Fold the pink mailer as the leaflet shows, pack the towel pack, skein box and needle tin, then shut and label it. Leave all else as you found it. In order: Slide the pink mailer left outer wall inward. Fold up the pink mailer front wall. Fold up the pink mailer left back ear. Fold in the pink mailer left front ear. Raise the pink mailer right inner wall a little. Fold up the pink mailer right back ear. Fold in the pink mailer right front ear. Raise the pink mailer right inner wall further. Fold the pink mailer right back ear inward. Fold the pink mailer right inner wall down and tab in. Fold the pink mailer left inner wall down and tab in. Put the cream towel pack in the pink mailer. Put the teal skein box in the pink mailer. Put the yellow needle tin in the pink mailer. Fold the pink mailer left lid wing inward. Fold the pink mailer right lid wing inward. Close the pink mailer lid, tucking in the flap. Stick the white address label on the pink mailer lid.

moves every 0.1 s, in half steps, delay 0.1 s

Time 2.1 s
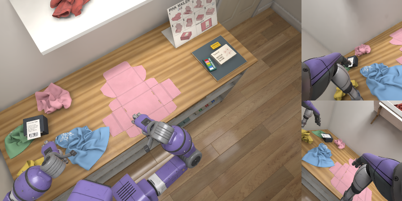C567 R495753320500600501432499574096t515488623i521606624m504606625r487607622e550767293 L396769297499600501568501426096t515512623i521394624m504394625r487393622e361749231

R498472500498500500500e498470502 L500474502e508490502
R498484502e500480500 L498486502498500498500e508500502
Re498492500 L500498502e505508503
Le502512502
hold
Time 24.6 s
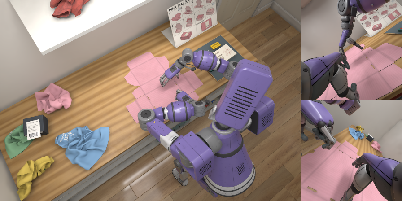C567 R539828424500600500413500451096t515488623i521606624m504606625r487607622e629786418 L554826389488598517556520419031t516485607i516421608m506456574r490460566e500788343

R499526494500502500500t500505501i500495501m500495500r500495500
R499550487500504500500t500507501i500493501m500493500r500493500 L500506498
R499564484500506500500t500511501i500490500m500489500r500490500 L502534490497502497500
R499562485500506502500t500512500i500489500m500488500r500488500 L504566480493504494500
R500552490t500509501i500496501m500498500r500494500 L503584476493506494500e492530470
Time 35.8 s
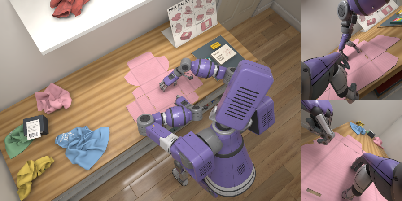C567 R538845421499600500411500455070t516502624i521588625m504587625r488590622e629794414 L555841384492599512552514416030t516484607i516421608m506456574r490460566e499794337

L497552505e503518488
L497536505e502510492
L497520503
hold
hold
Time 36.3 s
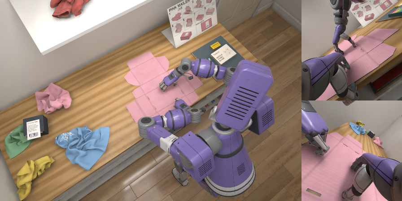C567 R538845421499600500411500455070t516502624i521588625m504587625r488590622e629794414 L555849384493599511552514416030t516484607i516421608m506456574r490460566e500796335

hold
L496502507
L494502511
L491502514
L491502514
L493504513
L494504511
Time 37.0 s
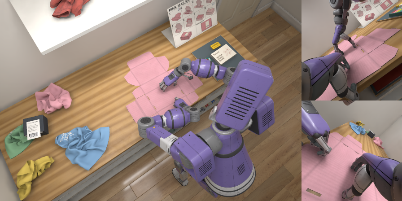C567 R538845421499600501411500455070t516502624i521588625m504587625r488590622e629794414 L554849386493599511552513416032t516486607i516421608m506456574r490460566e499796335

hold
L494504507t500498500
Lt500497499
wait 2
L494500509t500496499
L494498509
L494492509
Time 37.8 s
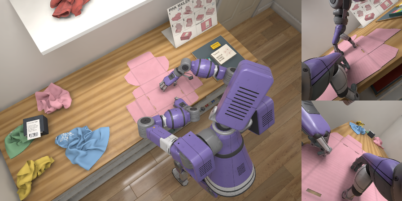C567 R538845421499600501411500455070t515502624i521588625m504587625r488590622e629794414 L554849386493599511552513416032t516486608i516421608m506456574r490460566e499796335

L494488509
L494482511t499495498
L493476513
L491472514t499495497
L488470518
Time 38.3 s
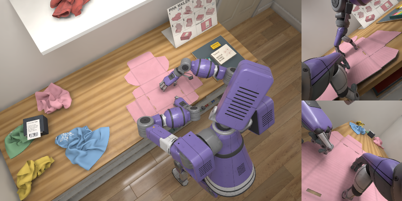C567 R538845421499600501411500455070t515502624i521588625m504587625r488590622e629794414 L554844386493599511552513416032t516486608i516421608m506456574r490460566e499794336

L488470520t499494496
L487470524e492476510
L484472525
L482474529t499495497
L479480530
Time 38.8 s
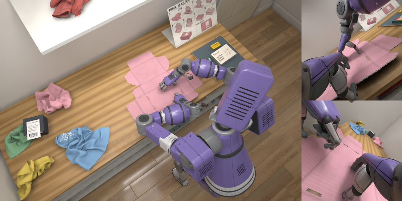C567 R538845421499600501411500455070t515502624i521588625m504587625r488590622e629794414 L552837389493599511552513415029t515483606i516421608m506456574r490460566e497790338

L479482530
L483492523t500498498
L489502514t500499499
Lt500501499
Lt500501500
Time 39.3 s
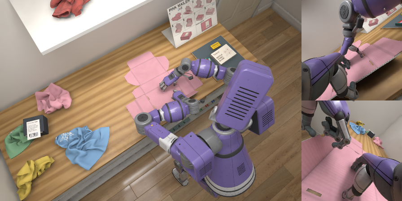C567 R538845421499600501411500455070t515502624i521588625m504587625r488590622e629794414 L550834392493599511552513416027t516481606i516421608m506456574r490460566e496788338

L493506505500500500500t500502500
L490502488493500494500
L487502465488498491500t499501500
L479522436t500502500
L468550421500500500500t500502501e464518437
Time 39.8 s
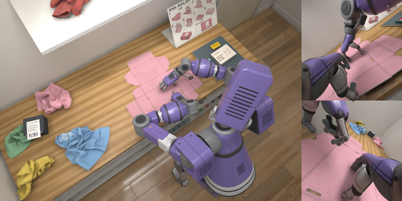C567 R538845421499600501411500455070t516502624i521588625m504587625r488590622e629794414 L548835385497600506553507415029t515483607i516421608m506456574r490460566e492789333

L457570431503500503500e462516428
L451572453e466510429
L448550493e474496449
L453520527500500500500e480484477
L466486536498500500500e484474497
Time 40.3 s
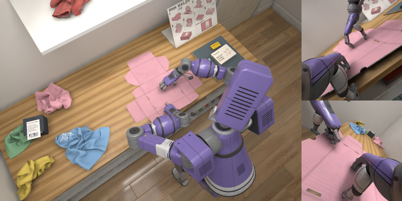C567 R538845421499600501411500455070t515502624i521588625m504587625r488590622e629794414 L536848377495600508553509416031t516485607i516421608m506456574r490460566e485789319

L477462530495500497500e486468507
L479450532493500496500e486462509
L475454540493500494500e488462510
L467462548493500494500t500499499e490462510
L462472551493500494500e492466509
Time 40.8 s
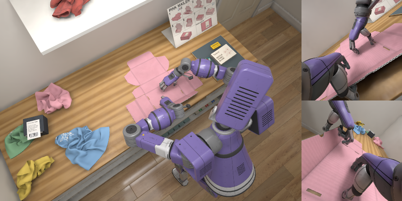C567 R538845421499600501411500455070t515502624i521588625m504587625r488590622e629794414 L530838385499600502553503415032t516486608i516421608m506456574r490460566e482781321

L462486555491500494500
L461498557487500493500t499497498
L466512552488500491500t498497498
L469520549490500492500
L479516530493500494500
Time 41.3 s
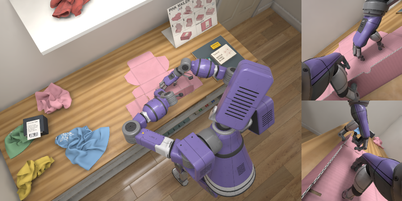C567 R538845421499600501411500455070t515502624i521589625m504587625r488590622e629794414 L523838397505600493553492415031t516485607i516421608m506456574r490460566e482777324

Lt498498498
L497504505
hold
hold
hold
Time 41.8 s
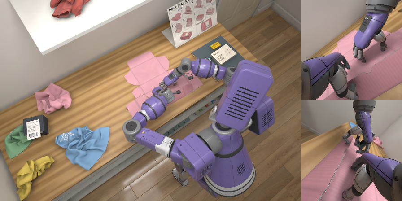C567 R538845421499600501411500455070t516502624i521589625m504587625r488590622e629794414 L522839399506599492553490416029t515483607i516421608m506456574r490460566e482777325

Lt500500499
L500502498500500502500
L510484473507500506500
L518466445512500509500t500501500e482490470
L521462431514500509500e481488465
L516462434511500506500e482488468
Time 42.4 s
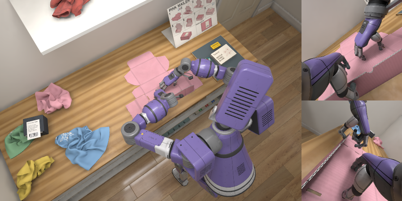C567 R538845421499600501411500455070t516502624i521588625m504587625r488590622e629794414 L524833390501600499553499415030t515484607i516421608m506456574r490460566e479776320

L497450456t500501500e482476470
L474440480500504502500e479462467
L454458506503526505500e475460445
L440484524508550510500e475470425
L434498531512564513500e479474418
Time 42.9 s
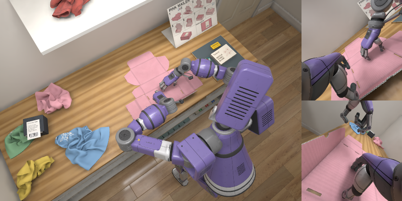C567 R538845421499600501411500455070t516502624i521589625m504587625r488590622e629794414 L517823386496600505537506407030t515484607i516421608m506456574r490460566e474768308

L432502532514568513500e485474425
L432502532514570513500e489472436
L432504530514568513500e493470456
L441502528514560511500
L449502526512550509500
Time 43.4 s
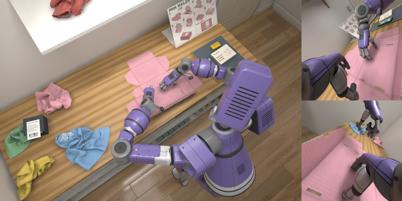C567 R538845421499600501411500455070t516502624i521588625m504587625r488590622e629794414 L501823393492598519479517404030t515484607i516421608m506456574r490460566e471761295

L456504523509544508500e499454514
L460516524506540510500
L466532525504536511500
L472546527500538510500
L471554529499544512500e508578528
